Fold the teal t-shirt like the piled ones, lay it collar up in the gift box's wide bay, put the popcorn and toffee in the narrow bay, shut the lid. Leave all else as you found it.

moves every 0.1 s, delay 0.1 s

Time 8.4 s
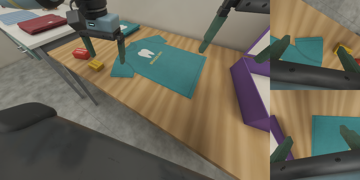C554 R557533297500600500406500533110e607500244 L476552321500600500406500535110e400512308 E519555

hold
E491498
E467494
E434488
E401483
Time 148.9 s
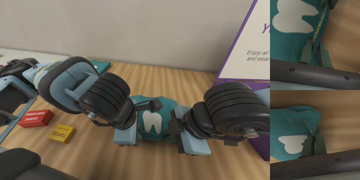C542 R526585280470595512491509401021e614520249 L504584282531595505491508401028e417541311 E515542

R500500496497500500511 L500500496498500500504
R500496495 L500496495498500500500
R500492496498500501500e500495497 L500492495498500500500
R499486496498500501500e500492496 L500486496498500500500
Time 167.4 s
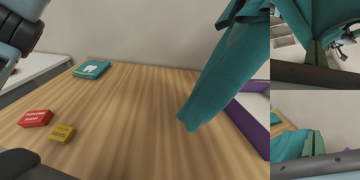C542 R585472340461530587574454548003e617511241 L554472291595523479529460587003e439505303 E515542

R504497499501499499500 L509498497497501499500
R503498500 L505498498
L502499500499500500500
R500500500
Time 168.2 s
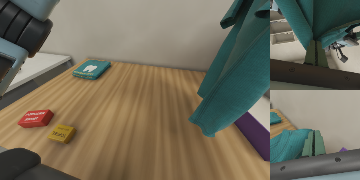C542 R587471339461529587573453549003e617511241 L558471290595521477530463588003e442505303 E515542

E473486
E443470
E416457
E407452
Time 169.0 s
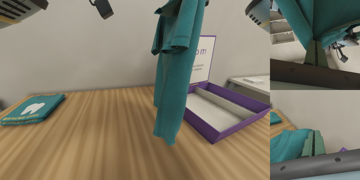C528 R531476365427529562545453576003e601516288 L525476308596521520489463592003e416510270 E490529

hold
hold
hold
hold
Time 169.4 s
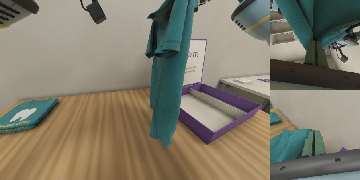C528 R527476365426529560543453577003e599517291 L523477308595521522487463592003e415511267 E488528

hold
hold
hold
hold
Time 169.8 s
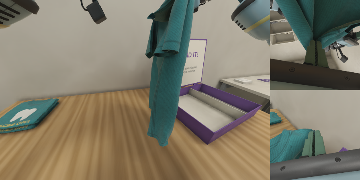C528 R527476365426529560543453577003e599517291 L523477308595521522487463592003e415511267 E488528

hold
hold
hold
hold
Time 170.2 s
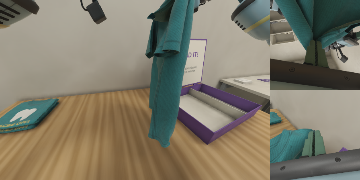C528 R527476365426529560543453577003e599517291 L523477308595521522487463592003e415511267 E488528

hold
hold
hold
hold
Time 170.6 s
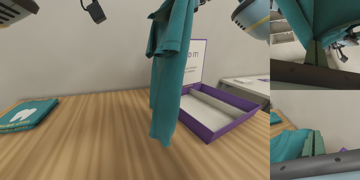C528 R527476365426529560543453577003e599517291 L523477308595521522487463592003e415511267 E488528

hold
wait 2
R498501500 L499501499
R497502499500499500500 L498502499
R494504498 L496504499499499500500
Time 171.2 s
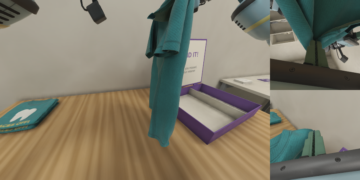C528 R527477365426529560543453577003e599517291 L523477308595521522487463592003e414511267 E488528

R491506498499499499500 L494506498498499501500
R487509497499498499500 L491508497
R484511496499498499500 L488511496498500502500
R482514496498497498500 L486514496498500502500
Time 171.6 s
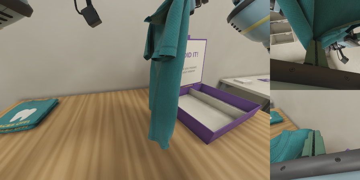C528 R522480364424531558541453578003e598518292 L520480307595523523486465593003e410512266 E488528

R479516495498497498500 L485515495497500502500
R475519494498497498500 L482518494497499503500
R473521493498497498500 L480521493496499504500
R472523492498496497500 L479523492496499504500
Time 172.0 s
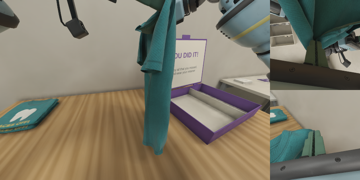C528 R512487362423535554536455581002e595520294 L513487305593528523487468594003e401515264 E488528

R472523492499496497500 L478524492495499504500
R472524492498497497500 L477525492495499505500
R472525491498497497500e492503504 L477524492495499506500
R472525491499497497500 L477525491495499507500
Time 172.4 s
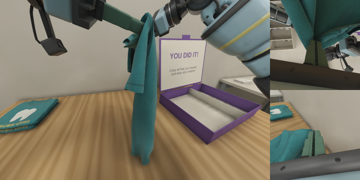C528 R500498359422540549530455584002e591523296 L503498302591535522487473596003e392519259 E488528

R472524491499497496500 L477525491495499507500
R472525491498497496500 L476525492495499507500
R473525491498497496500 L476525492495499507500
R473526491499497497500 L476526491495499507500
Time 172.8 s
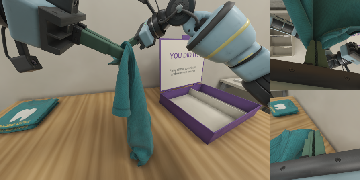C528 R488509355423545545524456586002e586525299 L492508298586546521488479597003e384523254 E488528

R473525491499497497500 L477525491496499507500
R474526491498497497500 L477526491496499508500
R474526490498498497500 L477527491497499508500
R475527491498498497500 L477527491497498508500e486503483
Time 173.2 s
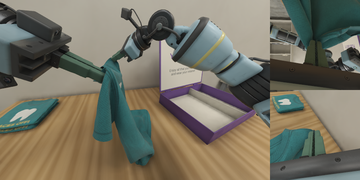C528 R477518352423549541519457588002e581527301 L483518295581555520488483598003e379525249 E488528

R474527491498498497500 L477527491497498509500
R475527491498498498500 L477526491497499509500
R476527491498498498500 L477527491497499508500
R476528491498497497500 L477528491498498508500
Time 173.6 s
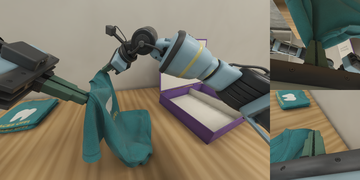C528 R465532348424554536514459590002e572531303 L472532291572567519488485598003e372528241 E488528

R475527491498497497500e482505502 L477528491498498509500
R475527491498498498500 L477527491497499509500
R476527491499499499500 L477527491497499509500
R476528491500499498500 L476528491497498509500
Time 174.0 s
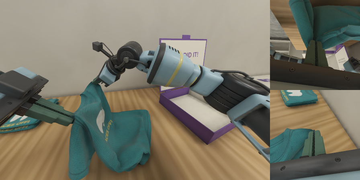C528 R455542344425557533510461592002e566533304 L463542288563575519487486598003e369531236 E488528

R476527491 L476528491497498509500
R476528491501499499500 L475528491497498509500
R475528491501498499500 L475528491497498509500
R476528491 L476528491497498509500
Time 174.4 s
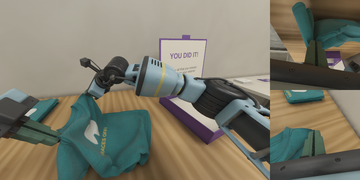C528 R444555341425558532508461592002e558537304 L452555284552583517486488598003e365534229 E488528

R476527491500499499500 L476528490497498509500
R476528491500499498500 L476528490497499509500
R475528491499499498500 L475527491497500509500e496505487
R476527491 L476527491496500509500e496504488
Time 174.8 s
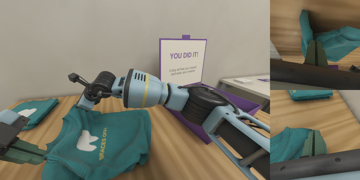C528 R432568337426560530505460592002e545544303 L440569280539591515485490598003e361538221 E488528

R477526492499499499500 L477526492496500508500
R480523492499499499500 L479523492497500507500
R482520493499500499500 L482520493498500507500
R484517494499500499500 L484518494498500506500
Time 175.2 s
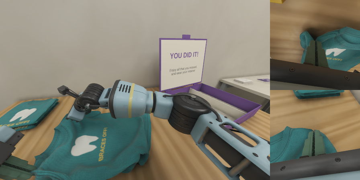C528 R422579333427562528504462592002e536549300 L430579276528595511486493599003e360541217 E488528

R487515496499500499500 L487515495497500505500
R490512497499500499500 L490512496498500504500
R492509497 L492509497499500503500
R495506497 L494506498499500502500
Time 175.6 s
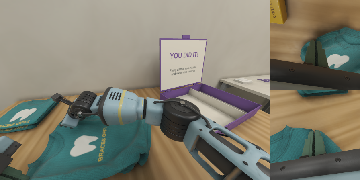C528 R417585332428564527503463593002e530551298 L425585274521597508487495599003e359543214 E488528

R496504498 L497504499
L499502500
hold
hold
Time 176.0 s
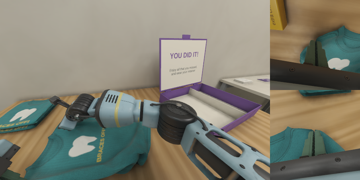C528 R415587331428564527503463593002e529552298 L423587274520598508487495599003e359543214 E488528

hold
E514508
E540524
E569541
E585550
